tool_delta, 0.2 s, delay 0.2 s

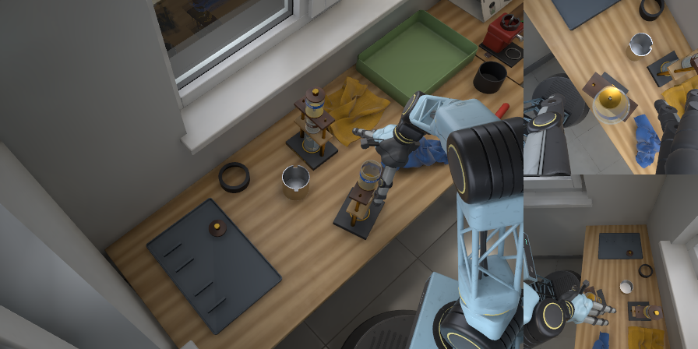R 256 1269 727, -31 95 -1, -9 -2 100, 152, tips 0 -93 176, 30 123 158, 0 89 178, -30 123 158. Camera 1564, -4 87 49, 100 5 0

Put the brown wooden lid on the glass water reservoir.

R523500455500500500477t500516500i500501499m500484499r500501499
